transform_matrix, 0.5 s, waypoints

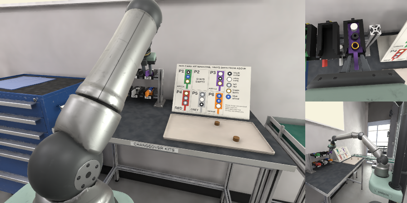R 760 52 224, 49 0 -87, 0 -100 0, 25. Base. Camera -149 -199 385, 91 22 -35, 24 -97 1
matrix: 0.874 0.003 0.486 0.760 0.002 -1.000 0.003 0.052 0.486 -0.002 -0.874 0.224; gripper: 0.025
base: 0.000 0.000 0.000

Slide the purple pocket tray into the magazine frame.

matrix: 0.873 0.005 0.488 0.748 0.003 -1.000 0.005 0.053 0.488 -0.003 -0.873 0.232; gripper: 0.028
